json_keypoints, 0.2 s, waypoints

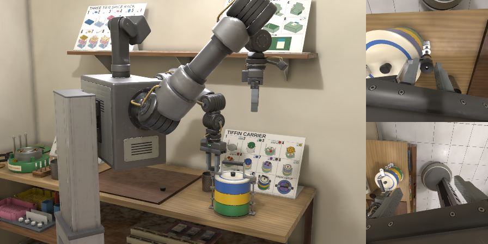R 414 -263 515, 0 0 -100, -64 -77 0, 110. L 499 115 184, 0 0 -100, -30 95 0, 33. Camera -431 -1314 715, 47 86 -19, 88 -48 0
{"right": {"points": [414.1, -263.6, 635.2, 455.8, -213.4, 515.4, 372.2, -312.9, 515.0]}, "left": {"points": [499.9, 115.6, 304.3, 491.4, 140.5, 184.3, 507.4, 89.9, 184.4]}}

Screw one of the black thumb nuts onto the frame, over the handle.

{"right": {"points": [413.8, -263.8, 635.1, 455.5, -213.5, 515.3, 371.8, -313.1, 515.0]}, "left": {"points": [499.5, 115.2, 304.6, 480.1, 133.5, 184.7, 518.5, 96.8, 184.6]}}
